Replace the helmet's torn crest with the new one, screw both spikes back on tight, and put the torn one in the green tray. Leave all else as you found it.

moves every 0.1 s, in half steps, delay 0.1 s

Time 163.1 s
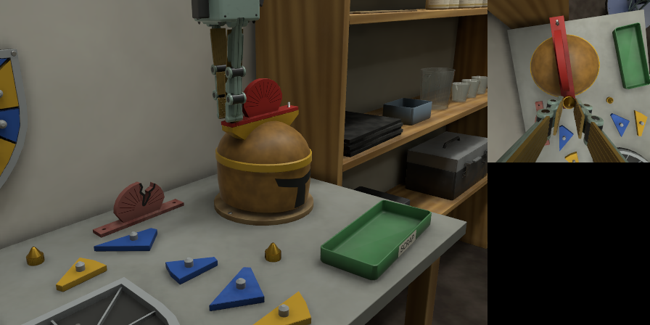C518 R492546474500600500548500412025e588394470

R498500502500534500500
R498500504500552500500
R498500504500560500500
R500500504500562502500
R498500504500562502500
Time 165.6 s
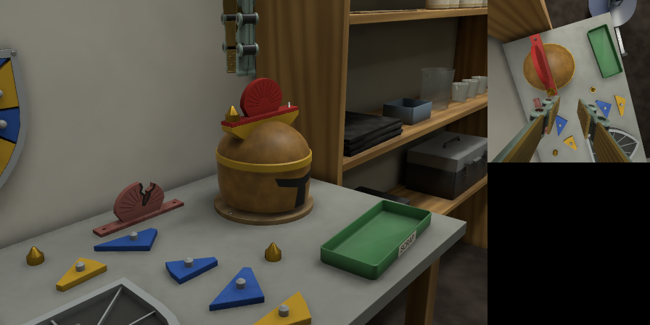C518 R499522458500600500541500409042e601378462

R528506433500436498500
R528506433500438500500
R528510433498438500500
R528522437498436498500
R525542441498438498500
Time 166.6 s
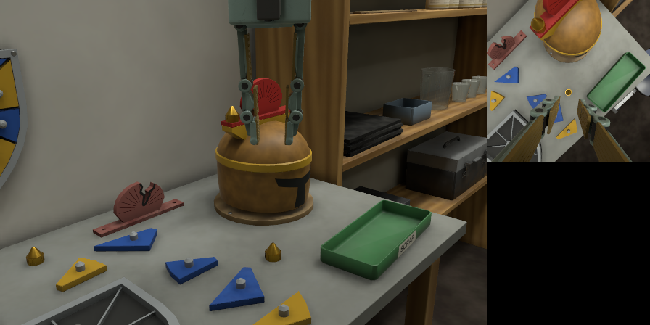C518 R511553431501600501600499493042e595387444

R500636502498478502500
R500622502498480502500
R500604502498484502500
R498580500498488502500
R500552500498492504500
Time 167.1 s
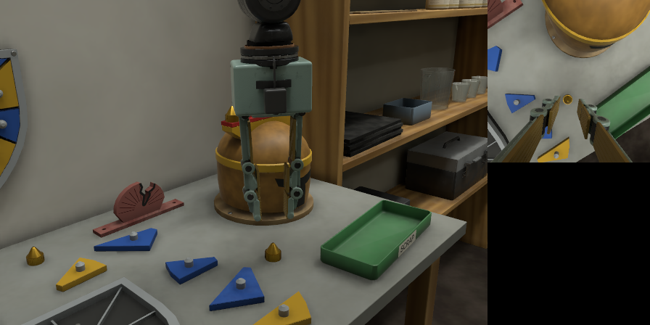C518 R511582431502600500600498510042e584404443

R502522500
R500506500500500502500
hold
hold
R500514500500500500503
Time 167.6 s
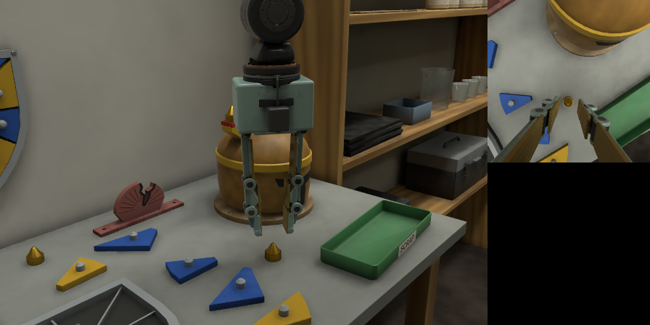C518 R511587431500600500599500512042e581408443

R500530500500500500503
R500544500
R500542500
R498536500
R498528500
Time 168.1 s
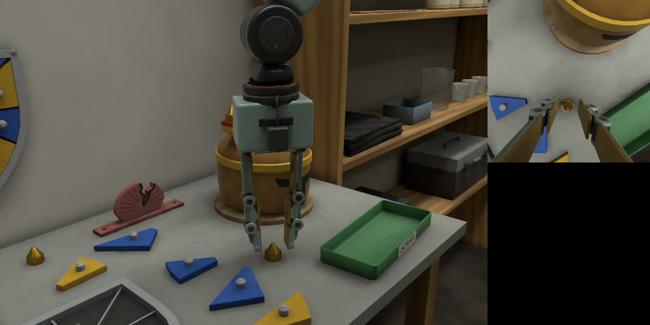C518 R511596431501600500599499512045e578415442

R500518500
hold
hold
hold
R500500500500500502471
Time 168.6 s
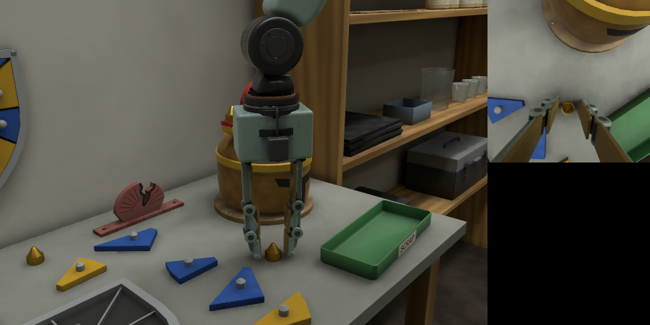C518 R511598431500600500599500512045e577417442

hold
hold
hold
R500500500
hold
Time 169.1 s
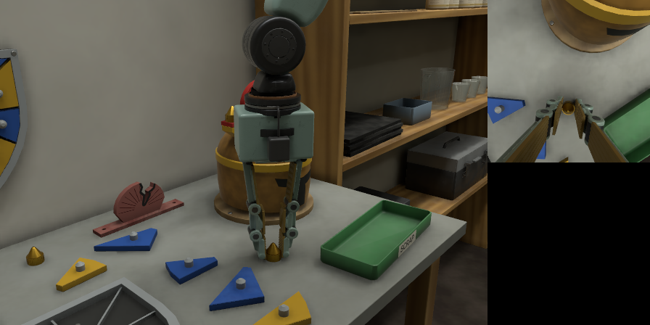C518 R511598431499600500599501512027e577417442

R500496500
R500476500
R500452500
R500420500
R500400500
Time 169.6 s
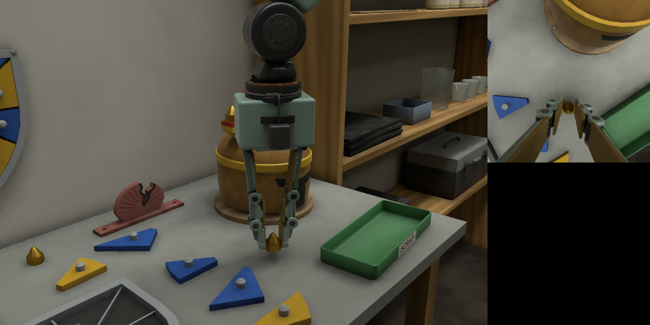C518 R511592431499600500599501512027e579413442

R500380500
R500372500
R500368500
R500368500
R500368504
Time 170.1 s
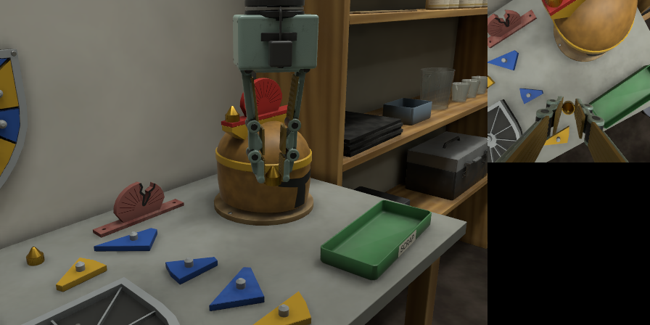C518 R511559431498600500599502512027e591392444

R503370512
R505376534
R510388559
R516416589
R520444611
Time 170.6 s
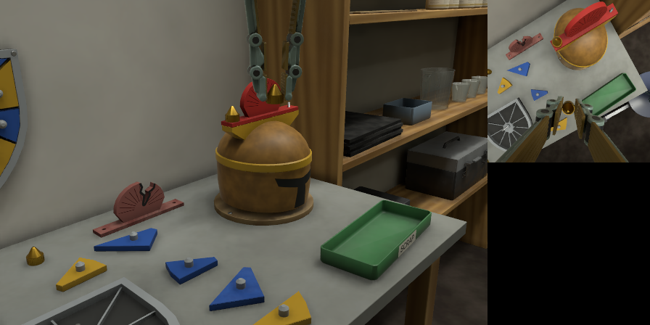C518 R513526443498600500599502512027e608371453

R522472625
R524490628
R524500632502502498500
R524502630
R524502630
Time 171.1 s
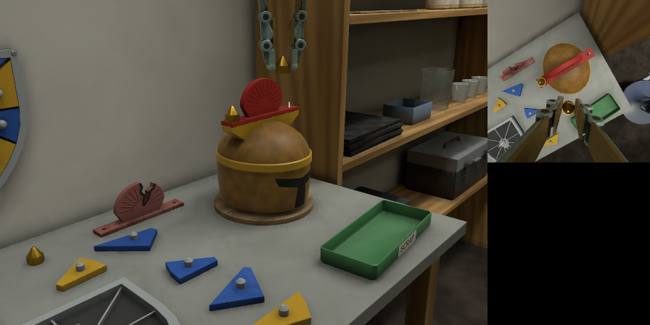C518 R519522476499600498599501511027e613366472

R524502628
R523502616
R519504601
R513502573
R508502547
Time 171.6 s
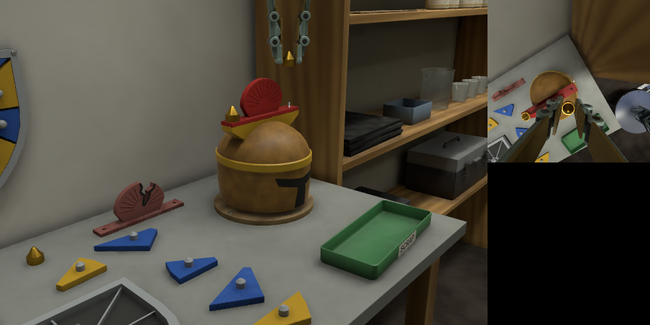C518 R524523504499600498599501511027e616365487

R504500522
hold
hold
hold
R498526502
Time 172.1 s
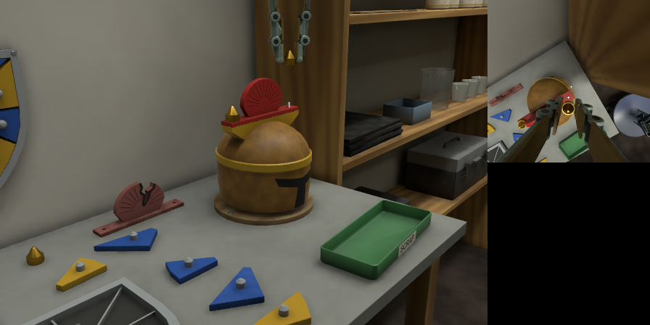C518 R525523507500600500599500511027e616365488

R498552502
R498576502
R500576500
R500564500502500502500
R500542500
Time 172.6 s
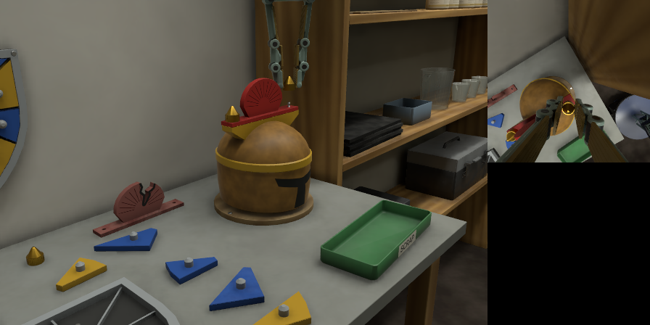C518 R524540507500600500599500511027e607373490

R502518500
hold
hold
hold
hold
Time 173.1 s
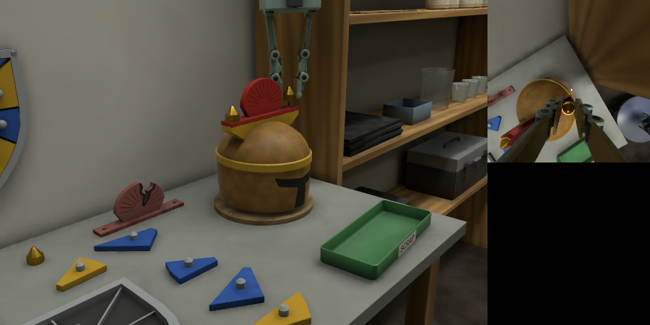C518 R525542507500600501599500511027e606374490

R500502500
R498504498
R498506498
R500506500
R502508500
R500508500498500500500
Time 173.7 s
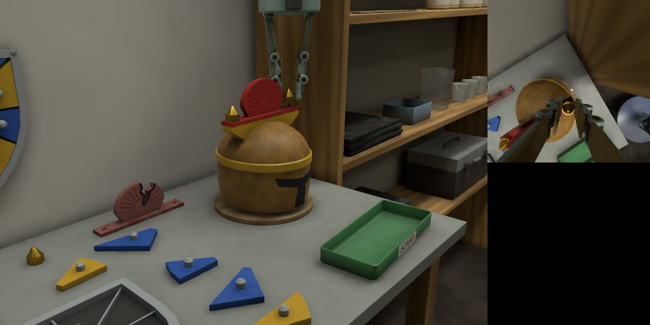C518 R525544507500600501599500511027e606375490

R500508500
R500506502
R500504500
hold
hold
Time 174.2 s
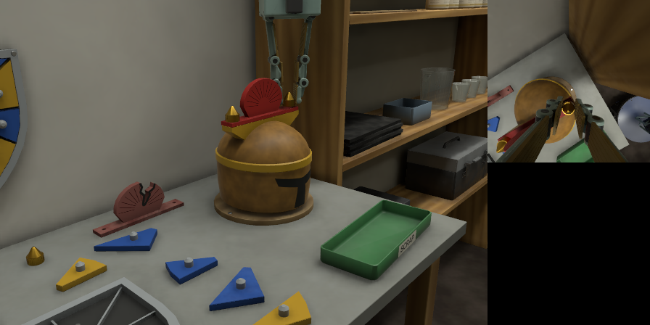C518 R525546507500600500599500511027e605376490

R502500500500534500500
R504500500500568500500
R504500500500584500500
R504500498500584500500
R504500498500584500500
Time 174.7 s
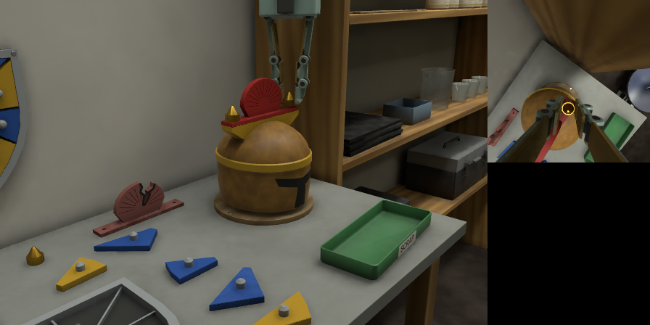C518 R526546507500600500591500457027e605375490

R504500496500584500500
R504500496500584500500
R502500496500584500500
R502500496500584500500
R501500494500584500500
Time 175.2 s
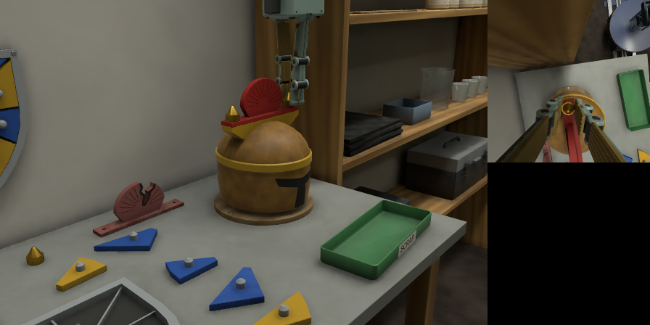C518 R526546506500600500535500406027e606375489

R499500494500584500500
R499500494498578500500
R500500496498550500500
hold
R500500500500502500500
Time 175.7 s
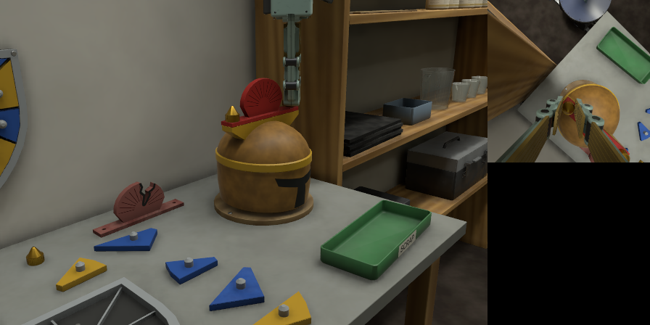C518 R527546505500600500482500402027e606375489

hold
hold
R500500500500496500510
R500500500500488500506
R500500502500462500500
R500500504500436500500
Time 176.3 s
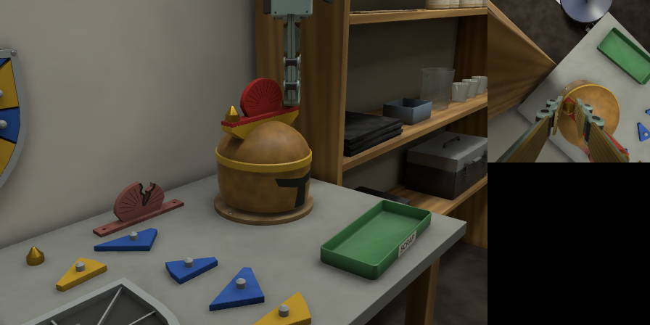C518 R527546505500600500489500401033e606375489

R501500506500422500500
R501500506500420500500
R499500506500420500500
R499500506500420500500
R497500506500420500500
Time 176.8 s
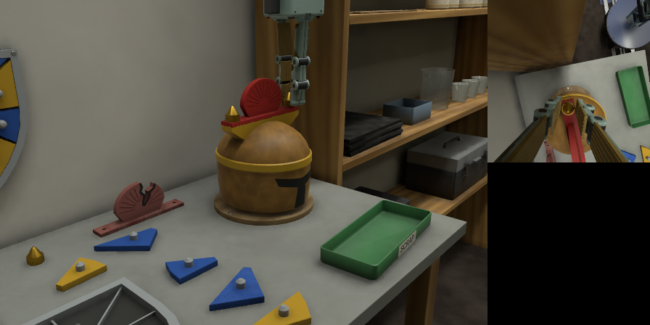C518 R526546507500600500557500417033e606375490

R496500504500420500500
R494500505500420500500
R494500505500420500500
R494500503500420500500
R494500503500420500500
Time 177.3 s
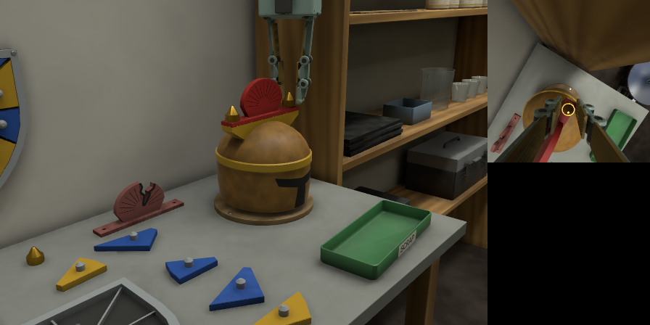C518 R525545508500600500597500477033e605376491

R492500501500420500500
R492502501500426500500
R496502498500454502500
hold
hold
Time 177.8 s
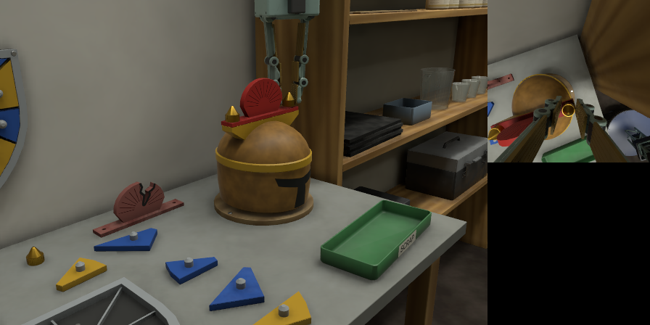C518 R524546508500600500594500534033e604377491

hold
R500500502500504500483
R502500502500512500500
R504500502500540500500
R506500499500566500500
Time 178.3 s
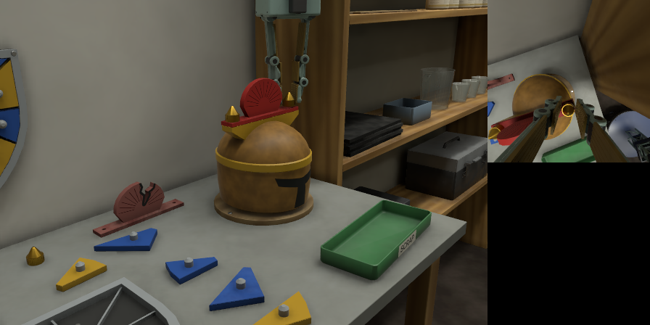C518 R524546508500600500596500528026e605376491

R506500499500580500500
R506500497500582498500
R506500497500582498500
R506500495500582500500
R506500495500584500500
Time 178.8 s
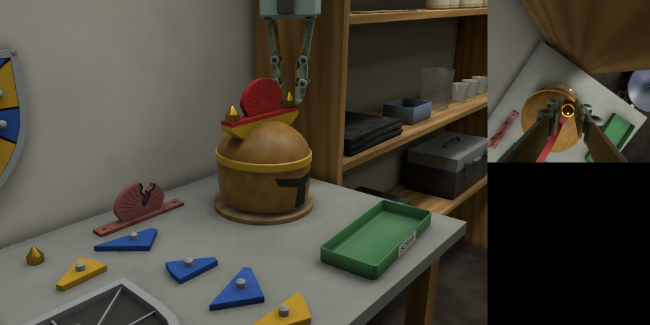C518 R526546508500600500590500456025e606375490

R505500493498582500500
R503500494498582500500
R503500492498582500500
R501500492500582500500
R499500492498582500500
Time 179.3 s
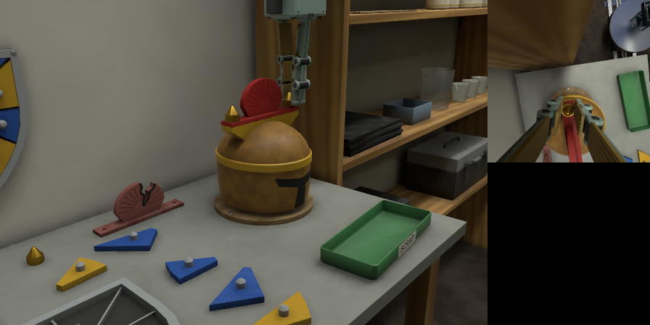C518 R527546507500600501542501409025e606375490

R499500492498582500500
R497500492498582500500
R497500492498570500500
R498500496498538500500
hold
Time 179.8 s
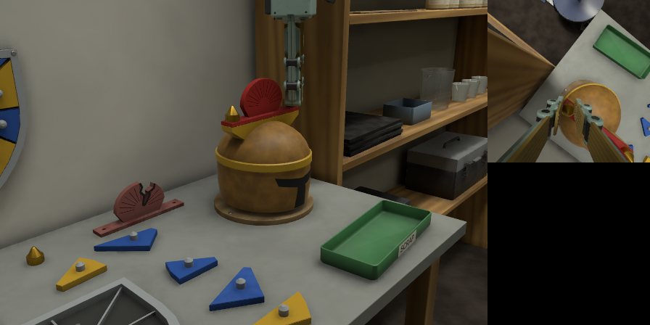C518 R527546505500600500467500406025e606375488

hold
R498500500500496500510
R498500500500486500508
R500500504498460500500
R503500506498432500500
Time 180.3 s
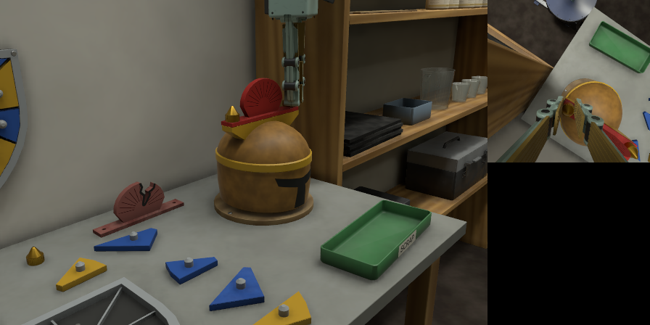C518 R527546505500600500473500404033e606375489

R501500508500420502500
R499500508500418502500
R499500508500418500500
R497500508500416500500
R497500506500418500500
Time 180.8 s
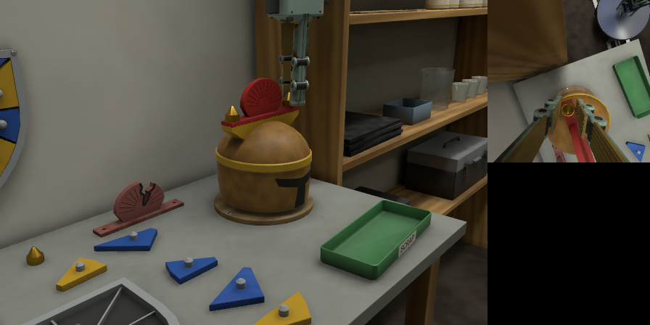C518 R527546507500600500544500410033e606375490

R495500507500418500500
R494500505500418500500
R492500505502418500500
R492500503502418500500
R492500501500418500500
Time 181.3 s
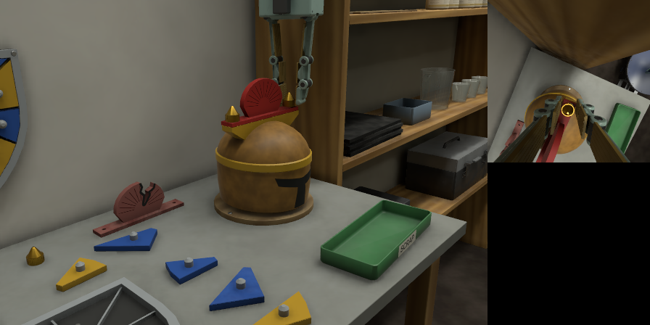C518 R526546508500600500594500466033e605376491

R492500501500418500500
R492500501500418500500
R494502499500432500500
R498500498500462502500
R500498500500488502500
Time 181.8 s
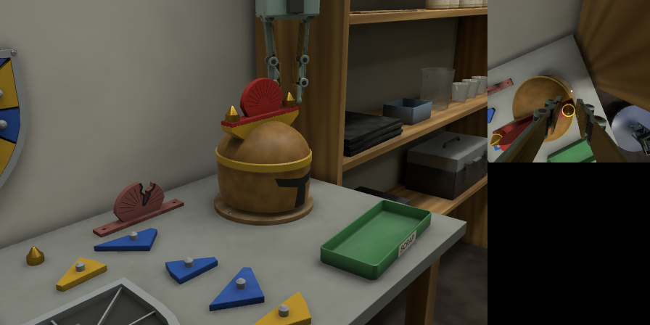C518 R524546508501600500596499529033e604377491

hold
hold
hold
R500500500500504500483
R500502500500514500500
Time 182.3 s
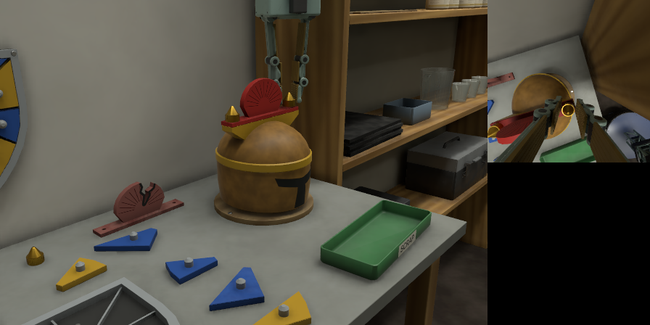C518 R524546508500600500594500535033e605376490

R504500500500540500500
R506500501500566500500
R506500501500580500500
R506500499500584500500
R506500497500582500500
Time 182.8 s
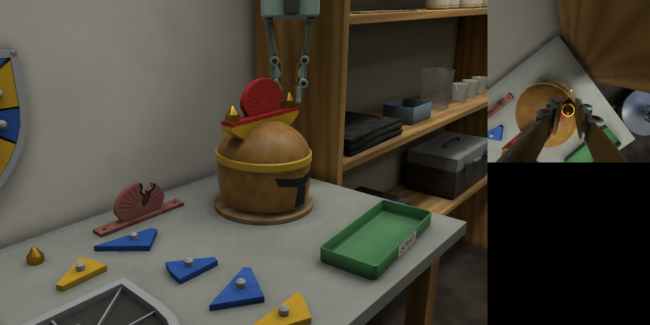C518 R525546508500600500599500485026e605376490

R506500497498582500500
R506500495498582500500
R506500495500582500500
R503500494500582498500
R503500494498582498500
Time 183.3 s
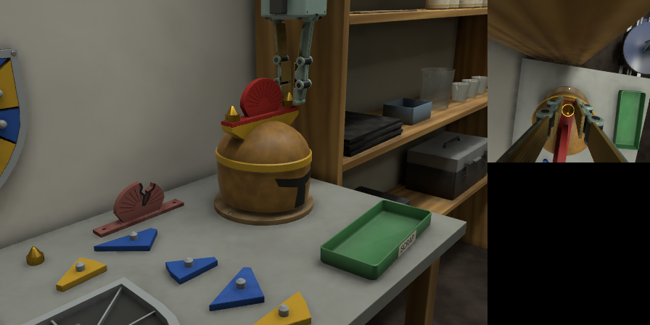C518 R527546507499600500567501426026e606375490

R503500492498582500500
R501500492498582500500
R501500492498582500500
R499500492498582500500
R499500492498570500500
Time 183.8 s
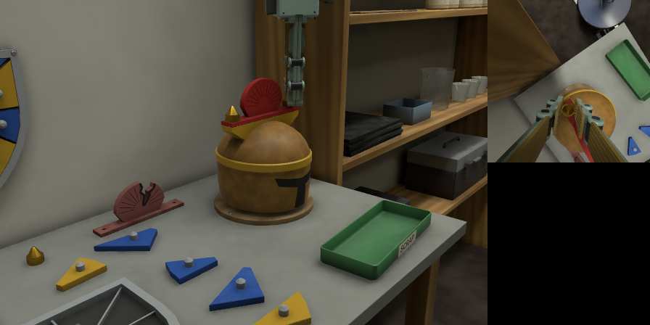C518 R527546505500600501490501401026e606375489

R500500496498538500500
hold
hold
R500500500498496500510
R500500500500488500507
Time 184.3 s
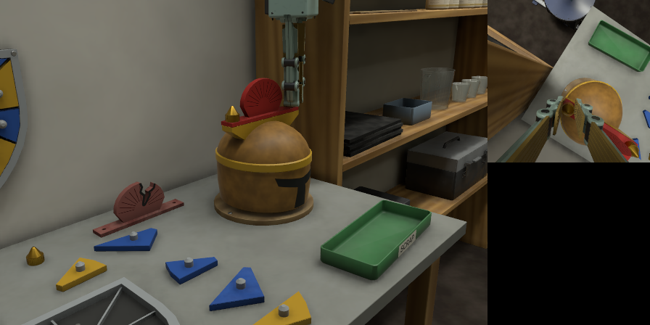C518 R527546505500600500466500406026e606375489

R500500504500460500500
R501500506500434500500
R501500508500420500500
R501500508500418500500
R499498508500418500500
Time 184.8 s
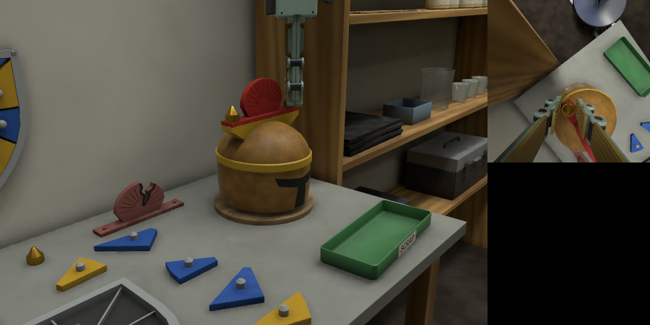C518 R527546506500600500508500400033e606375489

R497500508500418500500
R495500507500418500500
R494500505500418500500
R494500505500418500500
R494500505500418500500
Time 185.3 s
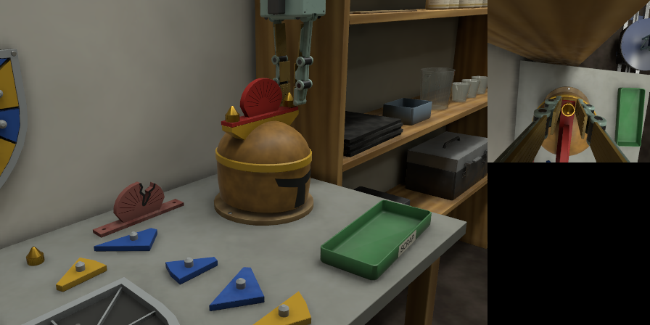C518 R526546507500600500579500439033e605376490

R492500505500418500500
R492500503500418502500
R492500501500418502500
R492500499500418500500
R492500499500430500500
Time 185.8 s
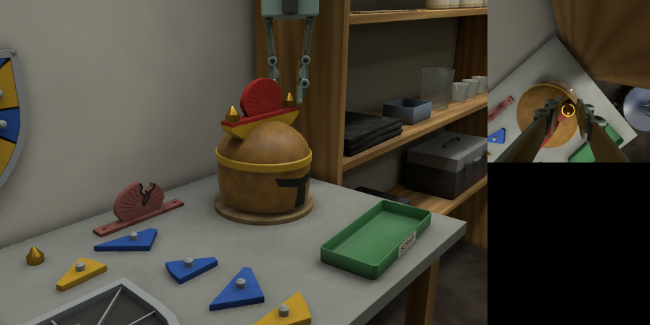C518 R525546508500600500600500503033e605376491

R496502498500462500500
hold
hold
R500500500500504500483
R502500502500512500500
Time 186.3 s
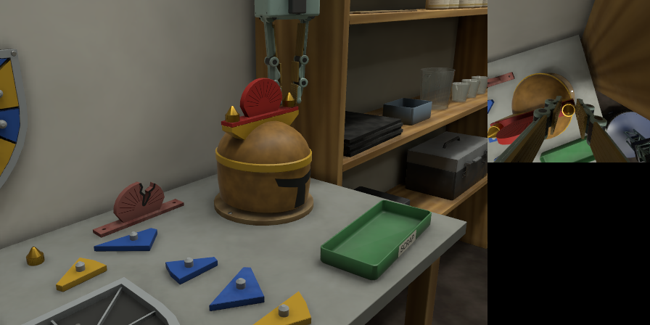C518 R524546508500600500594500534033e604377491

R504500502500540500500
R506500501500568500500
R506500499500580500500
R506500499500582500500
R506500497500582500500
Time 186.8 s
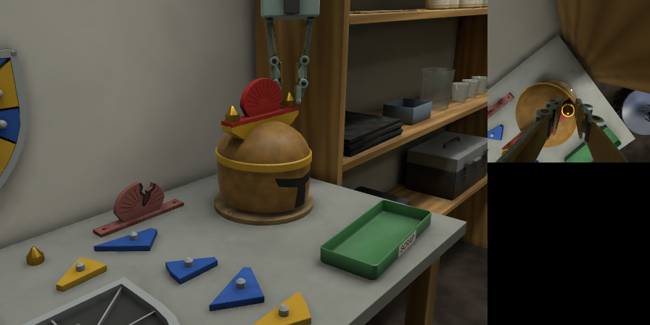C518 R525546508499600500599500485027e605376491

R506500495500582498500
R506500495500582498500
R505500493500584500500
R503500494500584500500
R503500492498582500500
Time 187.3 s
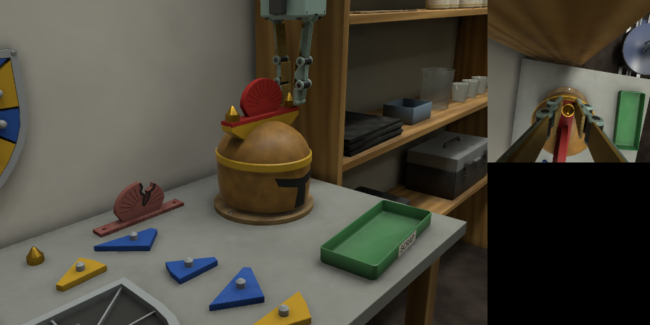C518 R527546507500600500561501421026e606375490

R501500492498582500500
R501500492498582500500
R499500492498582500500
R499500492498580500500
R497500492498570500500
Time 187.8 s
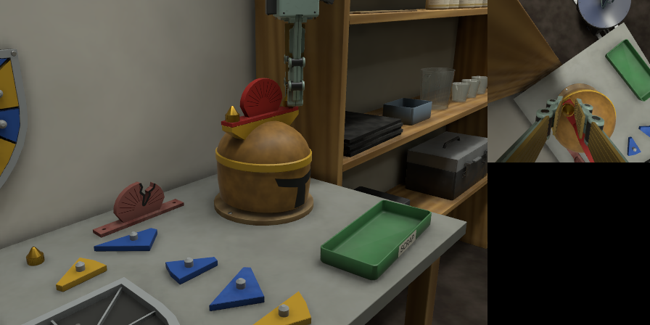C518 R528546505500600501490501401026e606375489

R498500496498538500500
hold
hold
R500500500500496500510
R500500500500488500506
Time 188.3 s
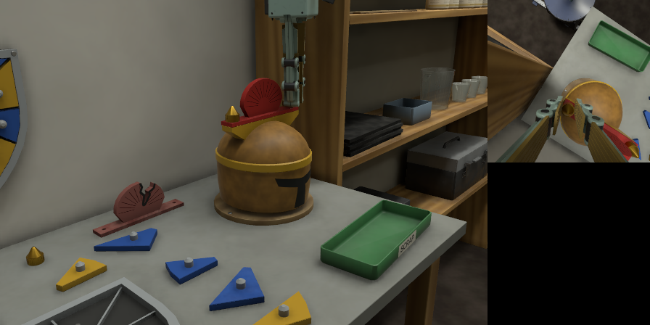C518 R527546505500600500466500406026e606375489

R500500502498460500500
R501500506498432500500
R501500508500420500500
R501500508500418502500
R499500508500418502500
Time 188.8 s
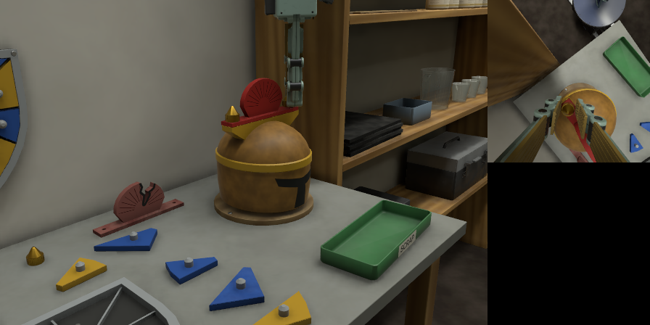C518 R527546506500600500508500400033e606375489

R497500508500416500500
R495500507500418500500
R495500507500418500500
R495500507500418500500
R492500505502418500500
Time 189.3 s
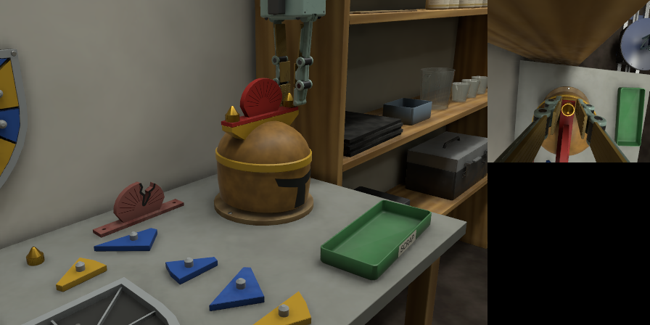C518 R526546508500600500579500439033e605376491

R492500503502418500500
R492500501500418500500
R492500501500418500500
R494500501500418500500
R494500499500430502500
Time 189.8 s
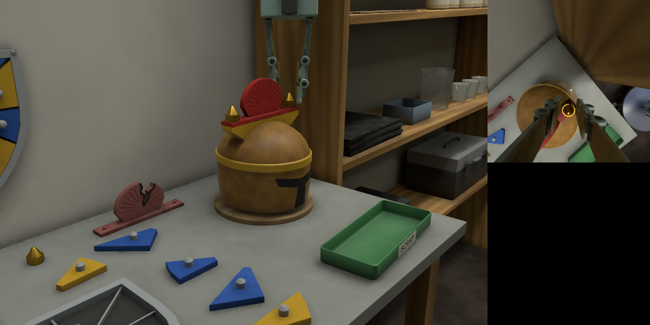C518 R524546508500600500599500511033e604377491

R496502498500462502500
hold
R500500500500500500500
hold
hold
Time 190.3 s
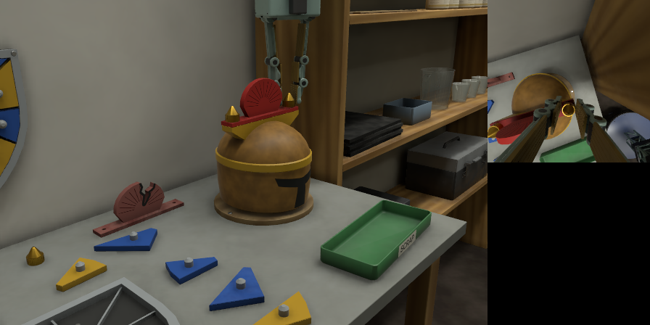C518 R524546508500600500594500535033e604377490

R500498500500504500483
R502498500500514500500
R504500500500540500500
R506500499500566500500
R506500499500580500500
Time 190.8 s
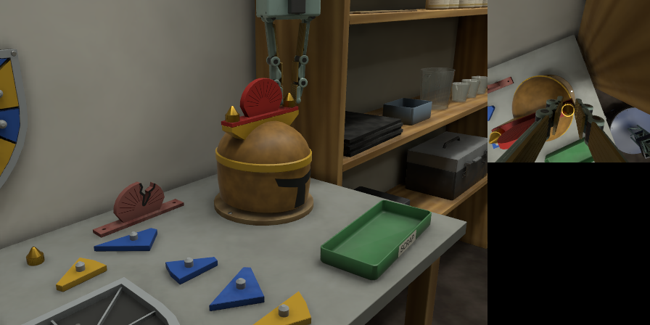C518 R524546508500600500599500516027e605376491

R508500499500584500500
R506500497500584500500
R506500495500584500500
R506500495500582500500
R505500493498582500500
